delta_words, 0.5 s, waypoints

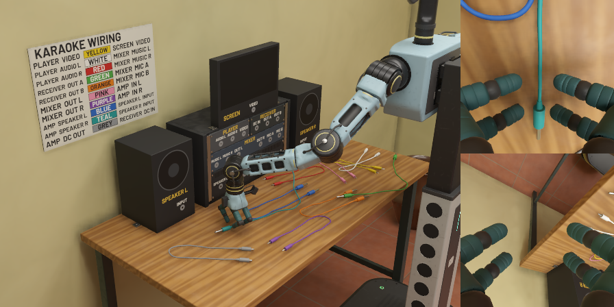R 782 825 2367, -30 95 6, -19 0 -98, 58, tips 19 -37 119, 19 37 119, -19 37 119, -19 -36 120. L 8 1010 1624, 1 100 1, 54 0 -84, 28, tips 19 22 110, 19 -22 109, -19 -21 109, -19 21 109. Base. Camera 1015, 0 41 91, 100 1 0

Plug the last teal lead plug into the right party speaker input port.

R right 1 close 1t500500500i500500500m500500500r500500500 L left 1 down 21 near 2 cw 1 close 18t500490500i500509500m500509500r500491500 B500500500
